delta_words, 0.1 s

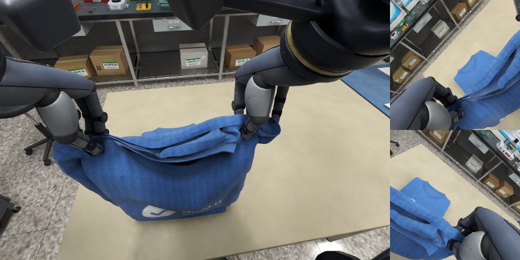R 78 195 169, 2 99 -16, -12 16 98, 0, tips 17 45 122, 21 58 127, 1 55 126, -13 48 122, -27 50 110. L -145 196 142, -1 99 -16, -5 -16 -99, 0, tips 22 -45 122, 21 -61 127, 4 -56 125, -12 -51 122, -27 -52 109. Base. Head -7 49. Camera 547, 0 75 66, 100 0 0

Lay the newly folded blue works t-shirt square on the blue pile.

R down 3 near 6 tipaway 0t504534479i498473487m503487493r500500500l500501500 L down 2 near 6 tipaway 0t499468480i499529487m500510495r500499500l500500500 E500500
